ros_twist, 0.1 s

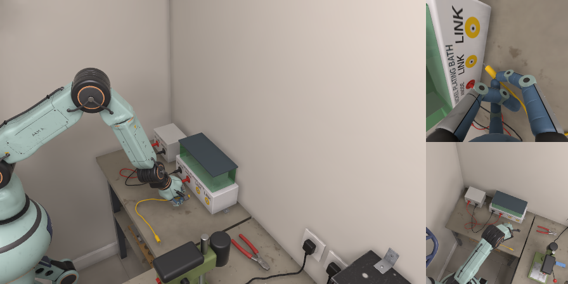R 542 -126 57, 54 12 -83, -82 27 -50, 14, tips 0 29 102, 8 1 143, -8 1 143. Camera 50 -990 1047, 48 66 -58, 83 -55 6

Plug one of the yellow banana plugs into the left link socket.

twist: {linear: {x: 0.036, y: 0.013, z: -0.015}, angular: {x: -0.11, y: -0.49, z: 0.49}}
gripper: {position: 0.011}
thumb: {thumb_x: 0.000, thumb_y: 0.000, thumb_z: 0.000}
index: {index_x: 0.000, index_y: 0.000, index_z: 0.000}
middle: {middle_x: 0.000, middle_y: 0.000, middle_z: 0.000}
